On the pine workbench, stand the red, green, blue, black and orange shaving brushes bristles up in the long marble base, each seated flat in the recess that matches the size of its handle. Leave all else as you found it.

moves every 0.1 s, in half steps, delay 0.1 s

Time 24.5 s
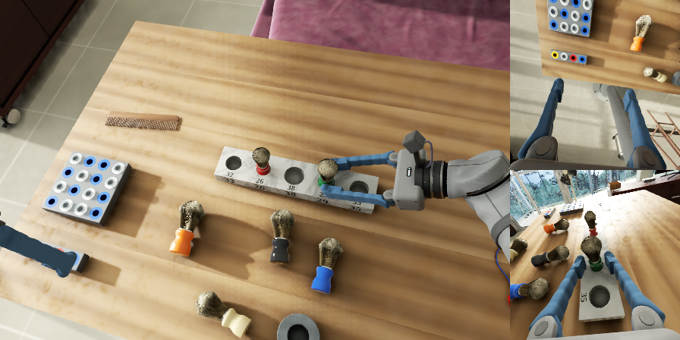C561 R518664335411538526528501596040e574609242 L406624291500600500596500470124e338570244

R552446459453506488500
R534456450435510483512
R513470446424514478500
R501478445419516474500
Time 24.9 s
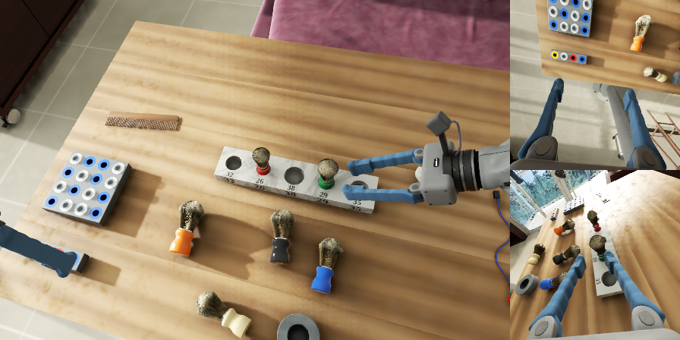C561 R526656329415549518533524591040e580600238 L406624291500600500596500470124e338570244

R492486445421520470500
R486490446422524468500
R484492447424528465500
R481494448426530461500
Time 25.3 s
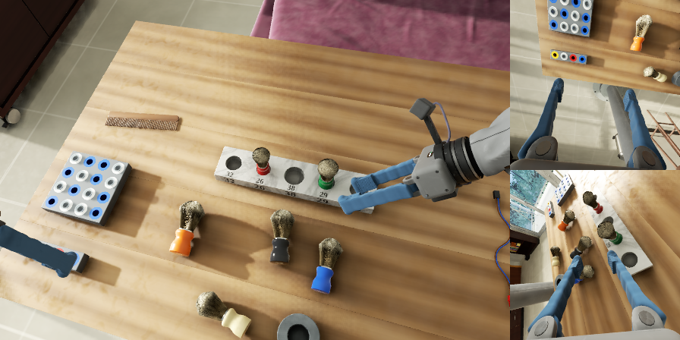C561 R525654320425566501548553569052e582592238 L406624291500600500596500470124e338570244

R479496447429532458500
R477498446433534456500
R477498446435536450500
R476500448439538448500
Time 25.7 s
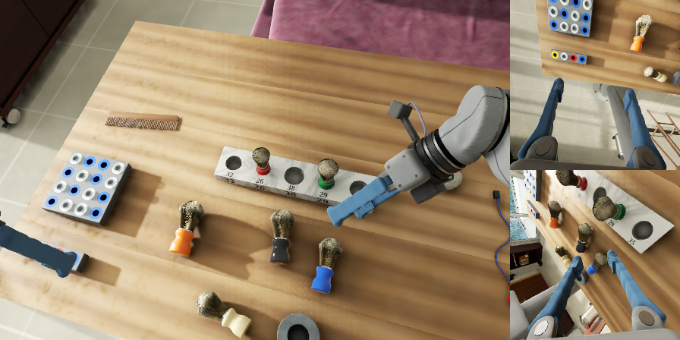C561 R521653312440579485571561536052e580588241 L406624291500600500596500470124e338570244

R476502448442540445500
R476504448446542442500
R476506448451542440500e465478543
R476510450454542439500
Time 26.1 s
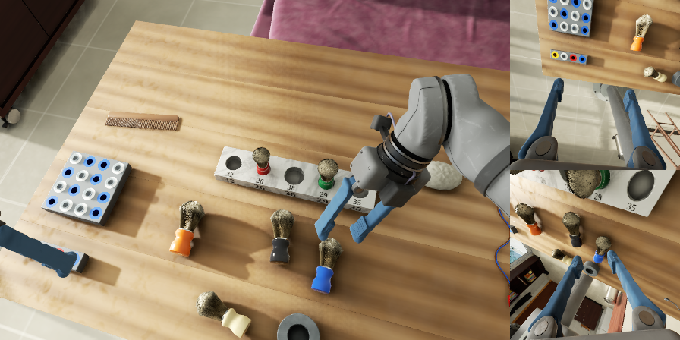C561 R518654303460586469591542500052e577585246 L406624291500600500596500470124e338570244

R477516455461540443500
R481522462469534449500
R486528469477526460500
R491532478486518471500
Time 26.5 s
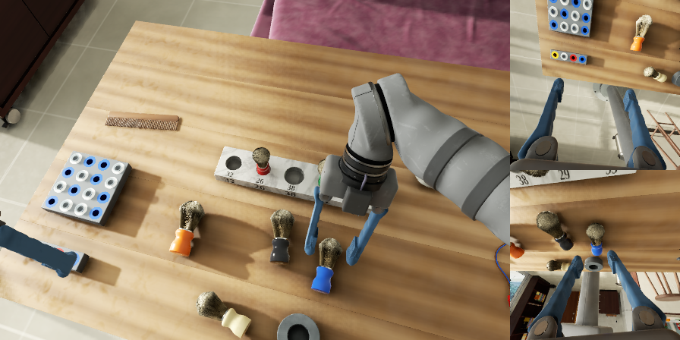C561 R514656296479588458596510474052e571583253 L406624291500600500596500470124e338570244

R494528486
hold
hold
hold
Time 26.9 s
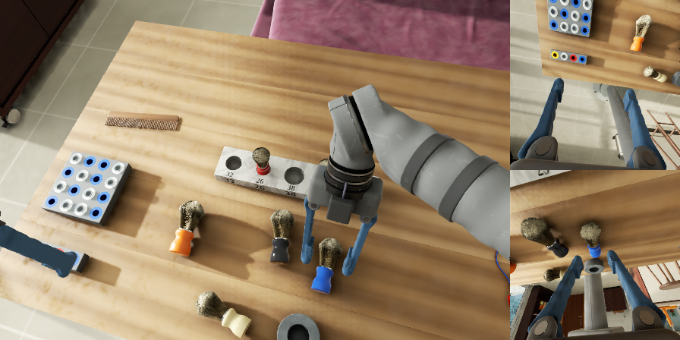C561 R513660294485588454595500468052e568584256 L406624291500600500596500470124e338570244

hold
R499518497
R499538493
R498558490502500501500
R496564489
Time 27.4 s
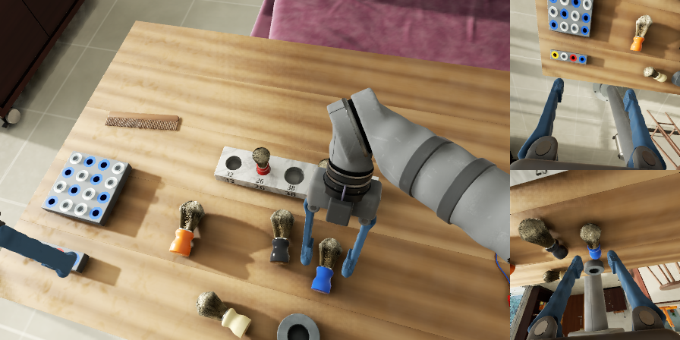C561 R513662294485588454595500468052e568585256 L406624291500600500596500470124e338570244

R497556492
R496544494
R499528497
hold
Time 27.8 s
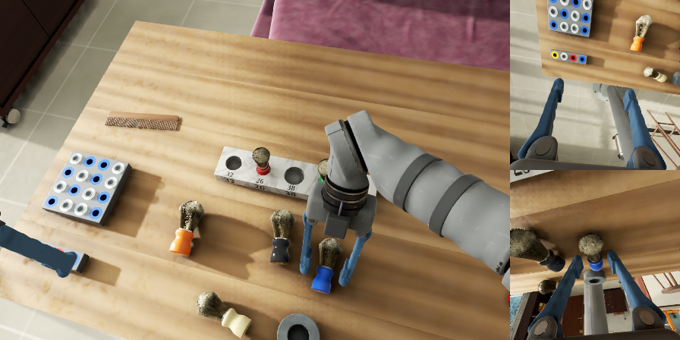C561 R513672292485588455595500468052e567590255 L406624291500600500596500470124e338570244

hold
R500500500500500500460
R500500500500500500460
R500500500500500500460
hold
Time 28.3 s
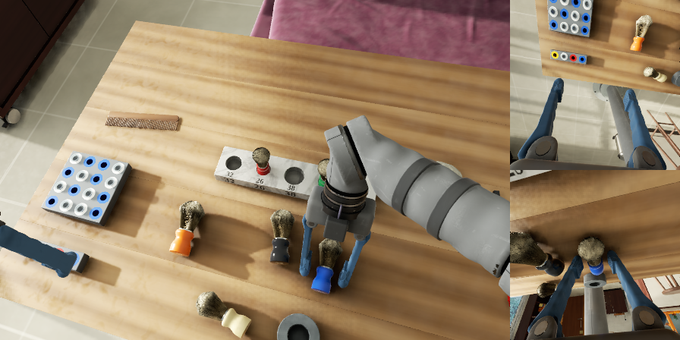C561 R513673292485588455595500468052e567590255 L406624291500600500596500470124e338570244

R500500500500500500460
R500500500500500500471
R500496500
R500484500
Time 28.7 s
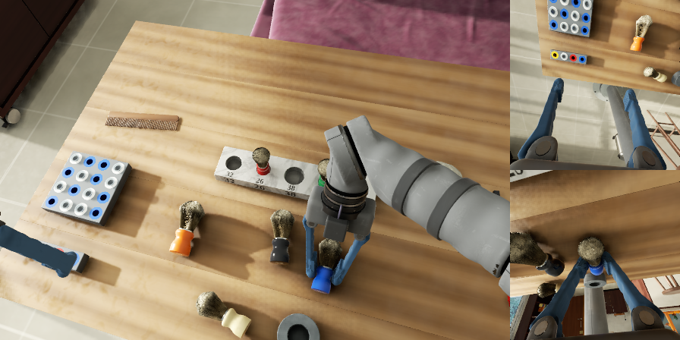C561 R513673292485588455595500468028e567591255 L406624291500600500596500470124e338570244

R500468500
R500450500
R500440500
R500452500
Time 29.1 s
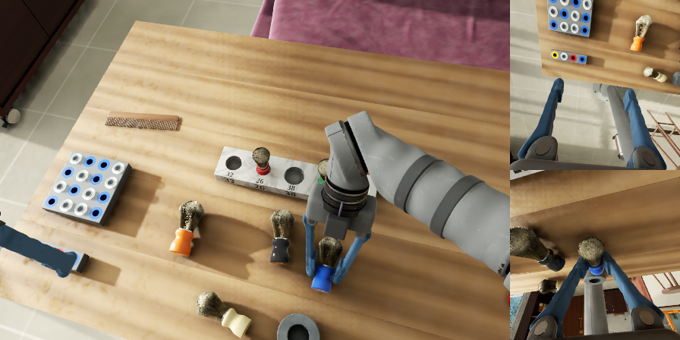C561 R512669292485588455595500468027e568589255 L406624291500600500596500470124e338570244

hold
hold
R500496500
hold
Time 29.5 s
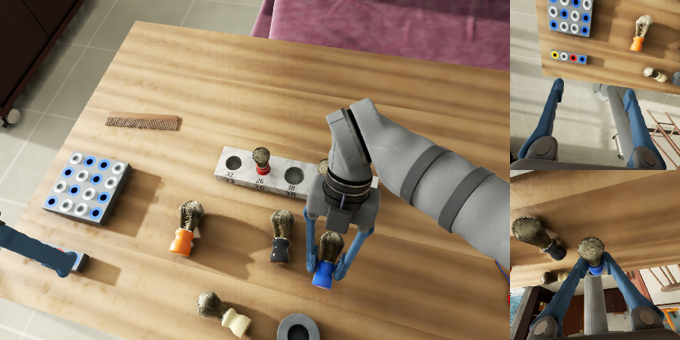C561 R513664292485588455595500468027e569586255 L406624291500600500596500470124e338570244

hold
hold
R496484504505494509500
R491466509511486519500
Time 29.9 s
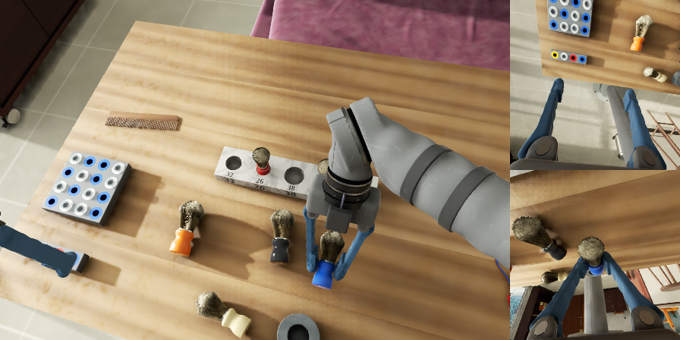C561 R512663292485588455595500468027e569586255 L406624291500600500596500470124e338570244

R483444521519478529500
R475430532523470538500
R465424548529464545500
R458426558534460548500
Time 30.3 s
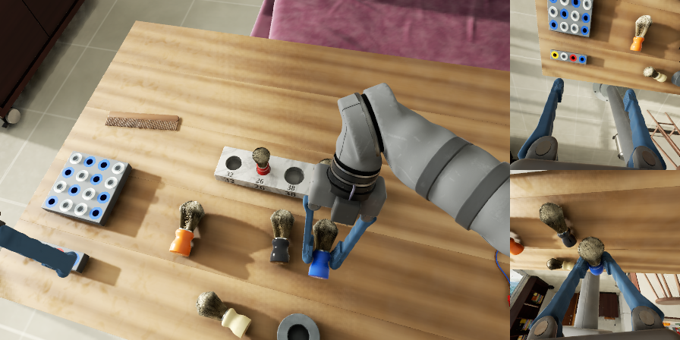C561 R510655295476589461597518481027e571584252 L406624291500600500596500470124e338570244

R451434567541458549500
R446444574545458549500
R441456578549458549500
R441464580553458546500
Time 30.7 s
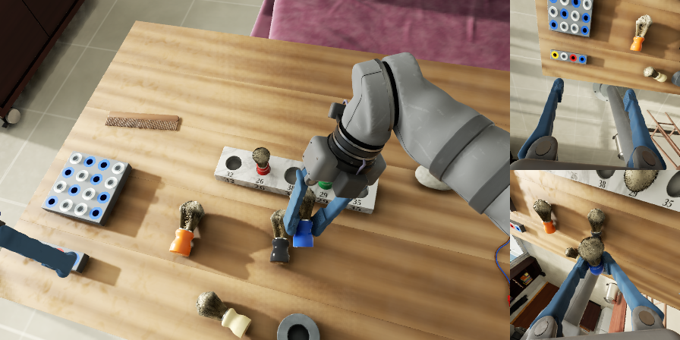C561 R502645306460588473589544511027e572583252 L406624291500600500596500470124e338570244

R440474582557460543500
R439480584558460542500
R438488585561462539500
R438494585565464536500
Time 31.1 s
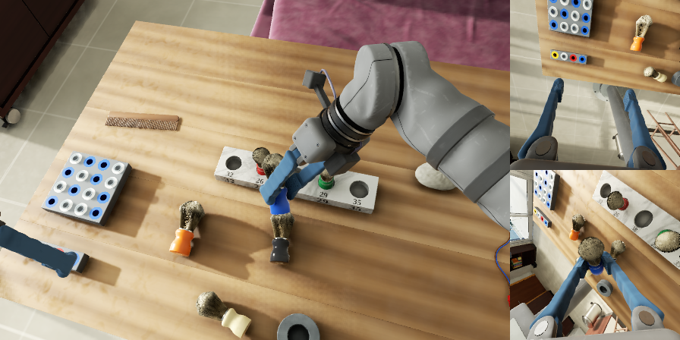C561 R492640319444582488570555545027e570585254 L406624291500600500596500470124e338570244

R438500585566466533500
R438506585569466532500
R438516585571468528500
R439526584573472525500
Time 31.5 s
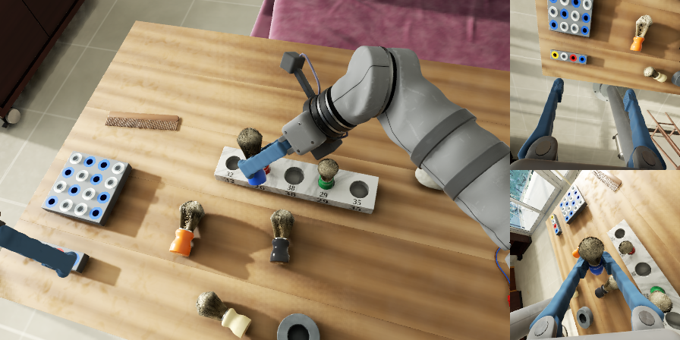C561 R482640333431572503549544575027e566591256 L406624291500600500596500470124e338570244

R442542581572476522500
R448558575569478518500
R457574559560484514500
R470584543547488510500
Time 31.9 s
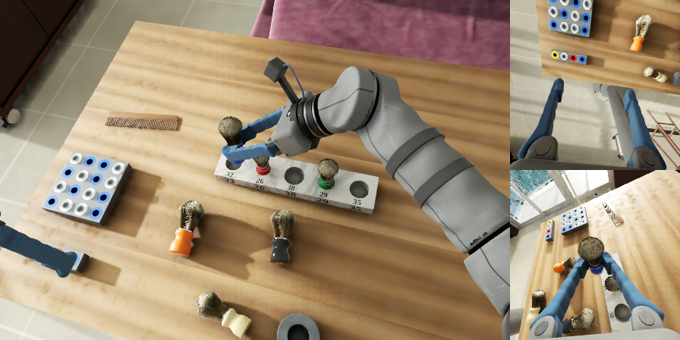C561 R473646345421559517532516593027e560601258 L406624291500600500596500470124e338570244

R482578527530494506500
R491566513
R495542506508500502500
hold
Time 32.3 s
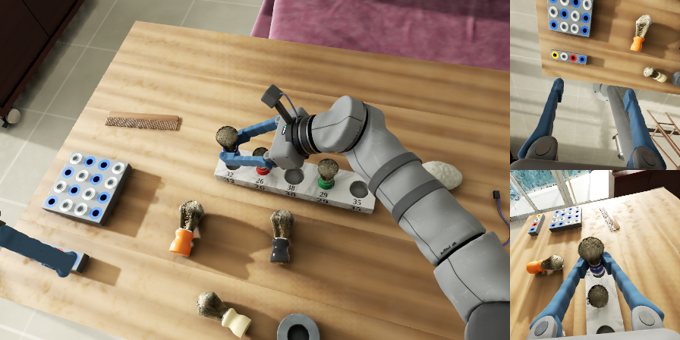C561 R470658350418553523528501596027e555611258 L406624291500600500596500470124e338570244

R498510499
hold
hold
hold
R500502500
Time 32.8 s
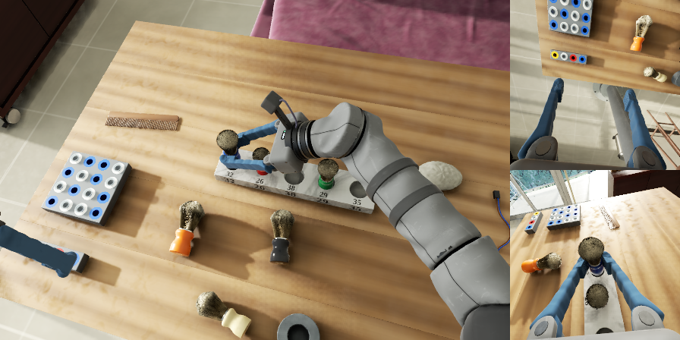C561 R470660350419553524528500596027e554612258 L406624291500600500596500470124e338570244

R500506500
R497510501
R497512501
R498514499
R500514500
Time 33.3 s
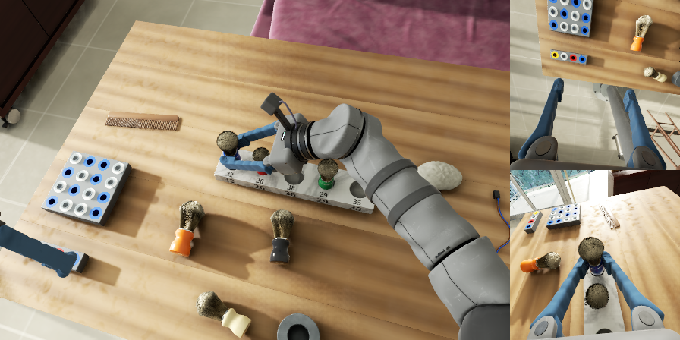C561 R470661350419553524528500596027e554613258 L406624291500600500596500470124e338570244

R500516500
R500516500
R500516500
R500516500
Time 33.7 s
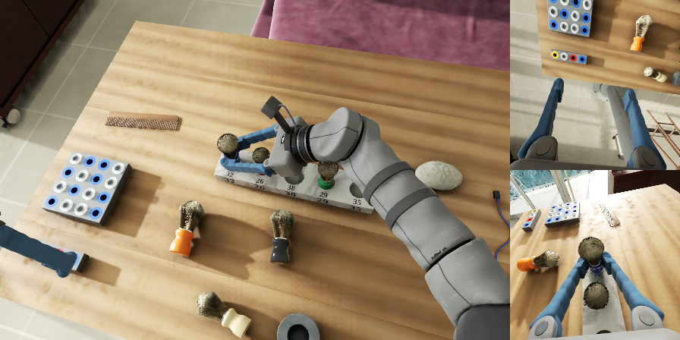C561 R470663350419553524528500596027e553614258 L406624291500600500596500470124e338570244

R500514500
R500514500
R500510500
R500508500
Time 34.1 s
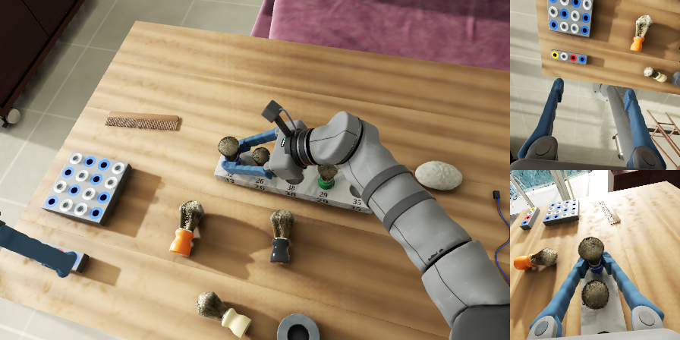C561 R470666350419553524528500596027e552615258 L406624291500600500596500470124e338570244

hold
hold
R500504500500500500516
hold
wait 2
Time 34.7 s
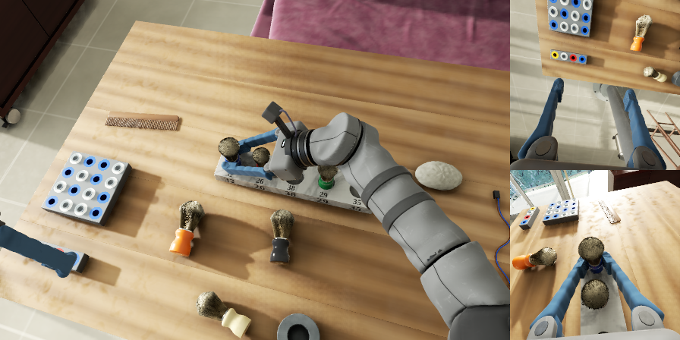C561 R470666350418553524528500596027e552616258 L406624291500600500596500470124e338570244

hold
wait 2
R508490497
R521472493498500499500
R535446488496500498500
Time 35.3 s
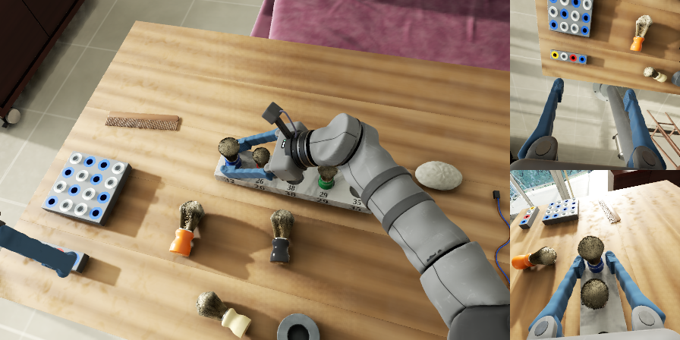C561 R470667350418553524528500596043e552616258 L406624291500600500596500470124e338570244

R543420485492500498515
R541400480484502497500
R533384474473506496500
R518384469458512490500
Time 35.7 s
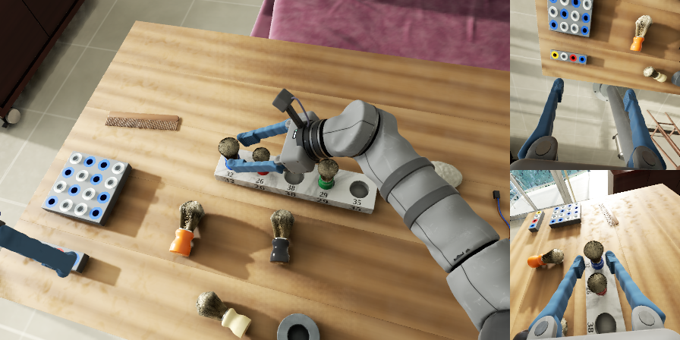C561 R476656348419554523529503596043e559610256 L406624291500600500596500470124e338570244

R502392461444516486500
R484412456434522481500
R472432453429526476500
R464452451428528474500
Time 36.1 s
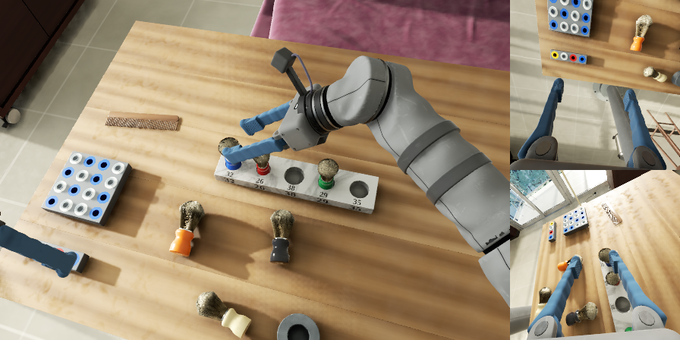C561 R477639342424564513537526589058e562597258 L406624291500600500596500470124e338570244

R459466451428532469500
R455478451430534466500
R452488452432536462500
R451498451435538459500
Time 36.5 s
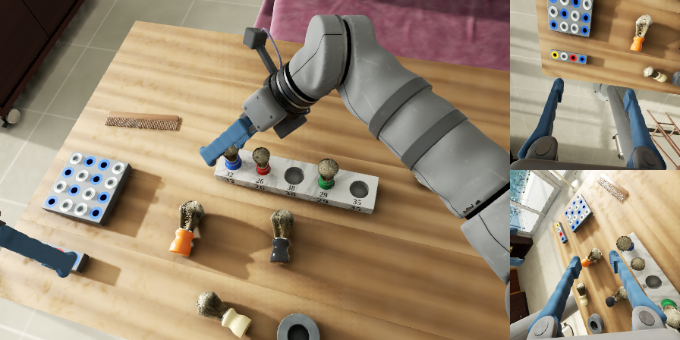C561 R471632334436577497557550566058e556587265 L406624291500600500596500470124e338570244

R451506451439540457500
R450514453442542454500
R450524453446542451500
R450534453448544448500
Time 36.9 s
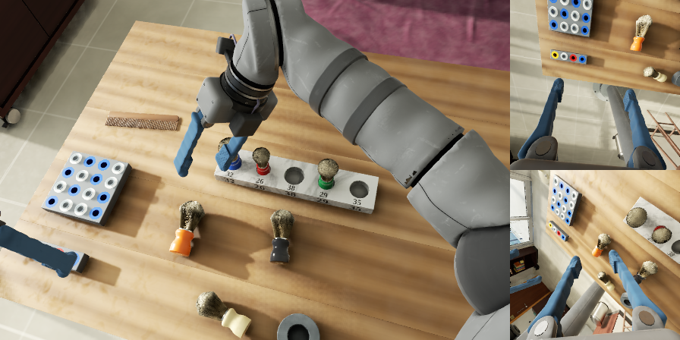C561 R463632327452585481579552532058e543580272 L406624291500600500596500470124e338570244

R450544453453544446500
R451560456458542446500
R454576457462540446500
R460588463468536451500
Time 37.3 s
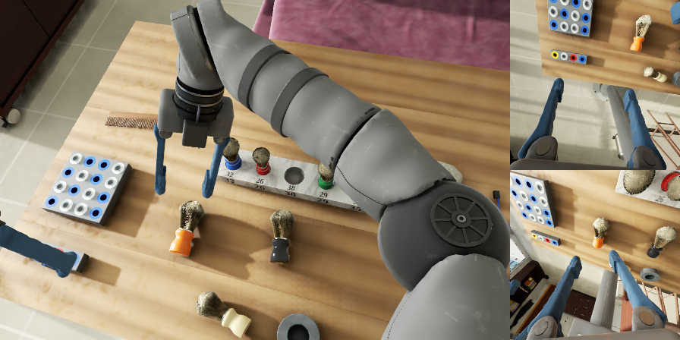C561 R455639319471589466595531499058e527578277 L406624291500600500596500470124e338570244

R469592469476530457500
R478584476484522470500
R486572482492512480500
R494550490496506489500
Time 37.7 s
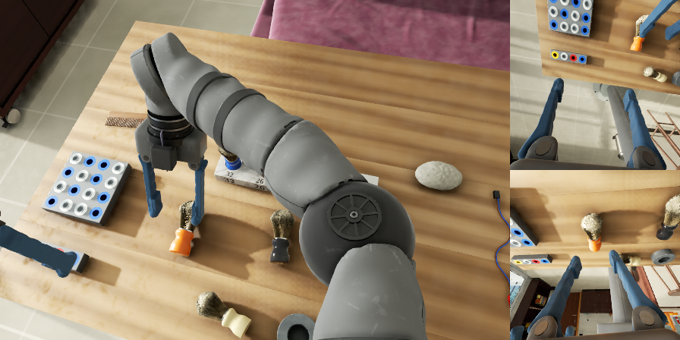C561 R449653314485588455598505479058e512583279 L406624291500600500596500470124e338570244

R496528496
hold
hold
hold
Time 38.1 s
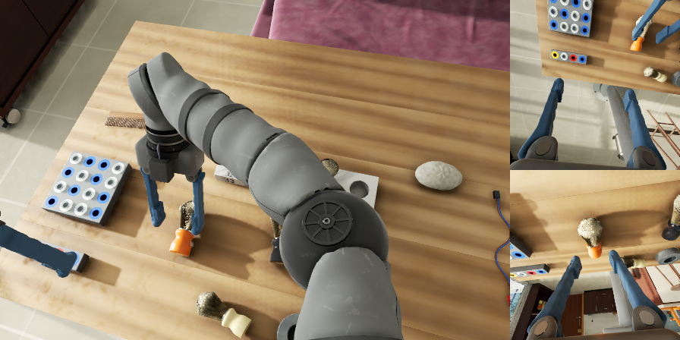C561 R448659313488588454597500476058e508586279 L406624291500600500596500470124e338570244

R500504500
R499520497
R498540495
R498558490
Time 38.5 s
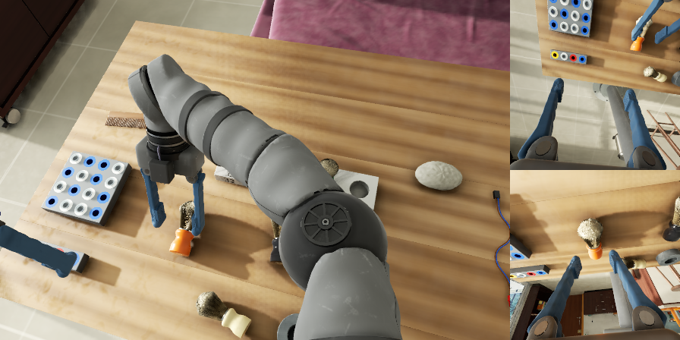C561 R448661313488588454597500476058e508586279 L406624291500600500596500470124e338570244

R498564490
R497558492
R498546495
R499528497
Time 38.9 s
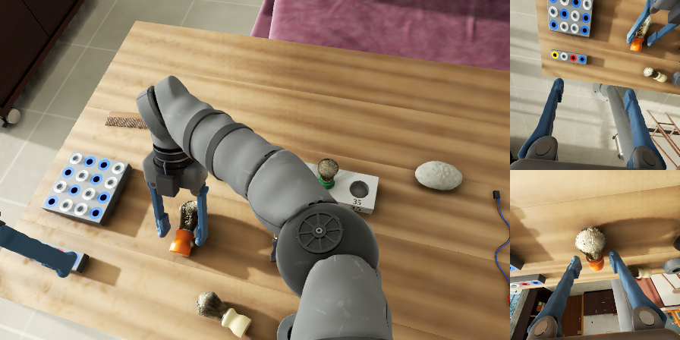C561 R448670311488588454597500476058e507592279 L406624291500600500596500470124e338570244

hold
hold
R500500500501500498460
R500500500501500498460
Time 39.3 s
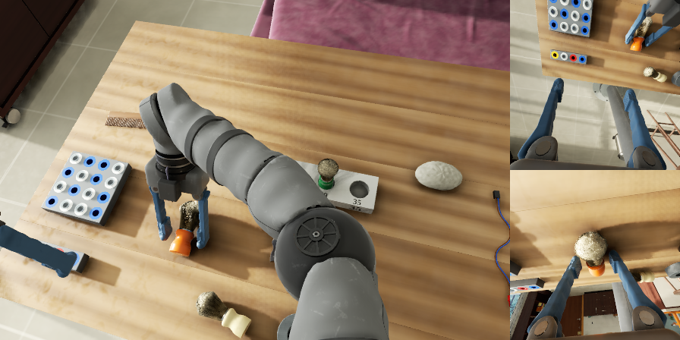C561 R448673311488588454597500476058e507594278 L406624291500600500596500470124e338570244

R500500500500500500460
hold
hold
R500500500500500500460
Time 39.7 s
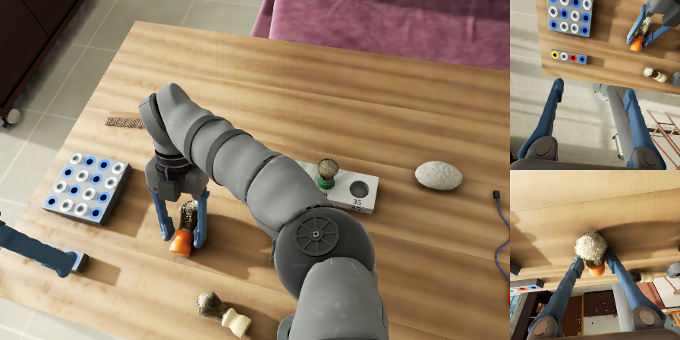C561 R448673311489588454597500476036e507594278 L406624291500600500596500470124e338570244

R500500500500500500490
R500498500500500500490
R500496500500500500490
R500484500
R500468500
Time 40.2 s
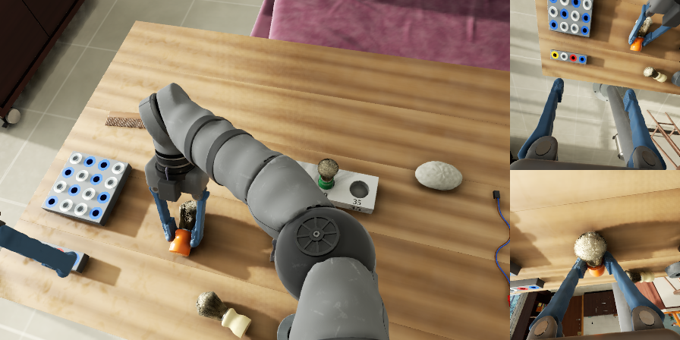C561 R448672311489588454597500476033e507594278 L406624291500600500596500470124e338570244

R500448500
R500440500
R500452500
R500470500
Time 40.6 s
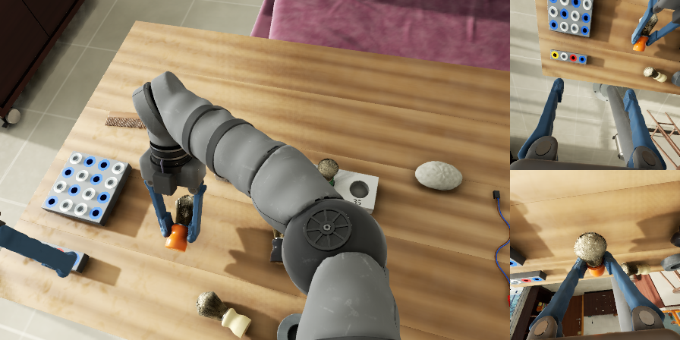C561 R448665311489588455597500476033e509590279 L406624291500600500596500470124e338570244

hold
R500496500
hold
hold
R504486502505494509500
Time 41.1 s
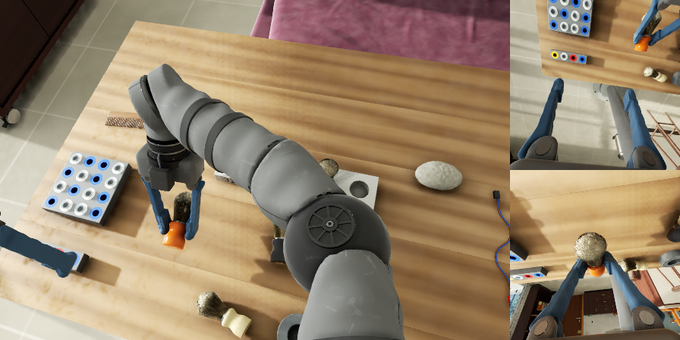C561 R448663311489588454597500476033e509588279 L406624291500600500596500470124e338570244

R508472506510486521500
R522458513519476534500
R537454520525468544500
R556454527533462552500
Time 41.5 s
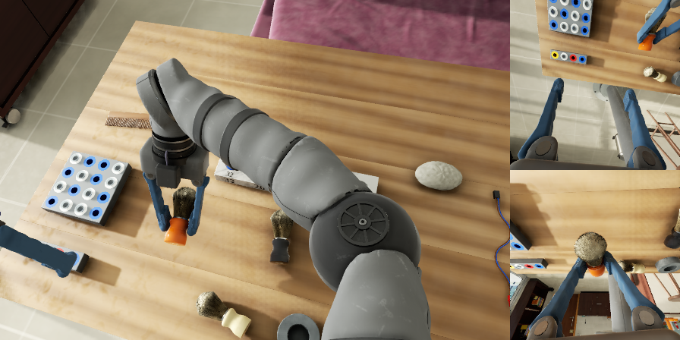C561 R450658312482589459598512485033e515587279 L406624291500600500596500470124e338570244

R569458532538458554500
R581466535543456557500
R586472538547456554500
R591478541550458552500
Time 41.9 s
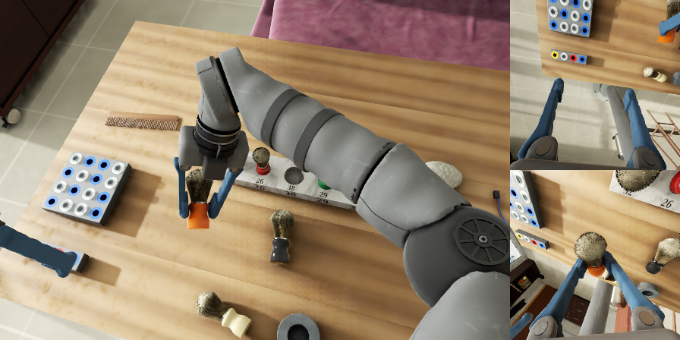C561 R460652317464589472590541513033e536586274 L406624291500600500596500470124e338570244

R591482541553458546500
R593486541557460543500
R595490542560460541500
R597494543564462538500
